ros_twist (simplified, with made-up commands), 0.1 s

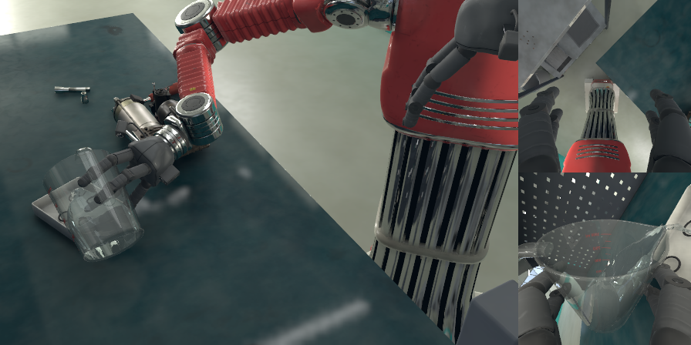R 511 -559 102, 87 -42 -25, -39 -30 -87, 113, tips 18 -62 147, 18 67 147, -18 61 147, -18 -60 147. L 506 -24 353, 0 0 -100, 0 -100 0, 126, tips 18 74 147, 18 -74 147, -18 -74 147, -18 74 147. Camera 1117 -102 685, -77 -23 -59, -29 96 0

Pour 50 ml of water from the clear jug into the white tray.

right_twist: {linear: {x: 0.000, y: 0.000, z: 0.000}, angular: {x: 0.10, y: -0.08, z: 0.00}}
right_gripper: {position: 0.098}
right_thumb: {thumb_x: 0.000, thumb_y: 0.000, thumb_z: 0.000}
right_index: {index_x: 0.000, index_y: 0.000, index_z: 0.000}
right_middle: {middle_x: 0.000, middle_y: 0.000, middle_z: 0.000}
right_ring: {ring_x: 0.000, ring_y: 0.000, ring_z: 0.000}
left_twist: {linear: {x: 0.000, y: 0.000, z: 0.000}, angular: {x: 0.00, y: 0.00, z: 0.00}}
left_gripper: {position: 0.126}
left_thumb: {thumb_x: 0.000, thumb_y: 0.000, thumb_z: 0.000}
left_index: {index_x: 0.000, index_y: 0.000, index_z: 0.000}
left_middle: {middle_x: 0.000, middle_y: 0.000, middle_z: 0.000}
left_ring: {ring_x: 0.000, ring_y: 0.000, ring_z: 0.000}
